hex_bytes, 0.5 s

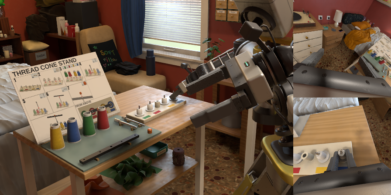R 111 568 1561, -61 67 42, 57 0 82, 23. L 80 224 576, -88 46 10, 5 -12 99, 110. Base. Camera 1407, -1 34 94, 100 4 0

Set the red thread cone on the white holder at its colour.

7FA80E7F8800800800A89800800800800800800000800800800
